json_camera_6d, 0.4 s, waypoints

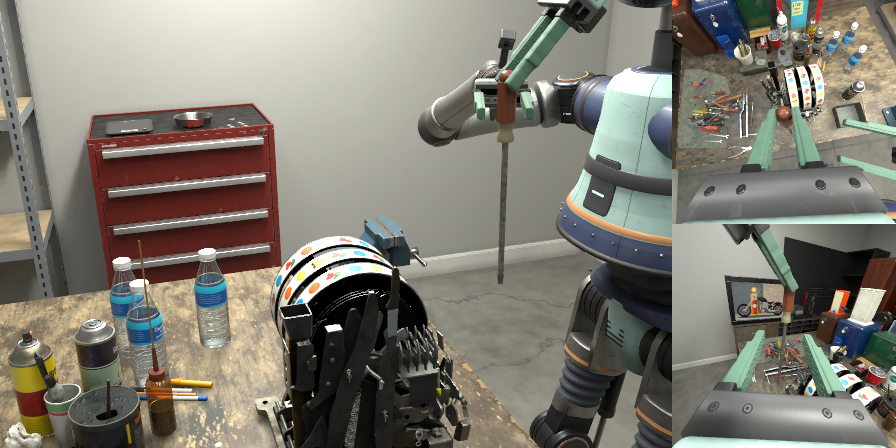R 246 -164 1009, -16 40 -90, -99 -3 17, 56. L 222 -185 877, -60 78 17, -17 -33 93, 22. Camera 1540, -2 -94 -35
{"right": {"position": [0.246, -0.164, 1.009], "rotation": [-0.042, -0.916, -0.400, -0.986, -0.028, 0.166], "gripper": 0.056}, "left": {"position": [0.222, -0.185, 0.877], "rotation": [-0.785, -0.528, -0.325, -0.167, -0.326, 0.931], "gripper": 0.022}}

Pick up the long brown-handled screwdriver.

{"right": {"position": [0.248, -0.163, 1.007], "rotation": [-0.043, -0.916, -0.399, -0.986, -0.026, 0.166], "gripper": 0.056}, "left": {"position": [0.226, -0.183, 0.883], "rotation": [-0.789, -0.524, -0.322, -0.164, -0.326, 0.931], "gripper": 0.000}}
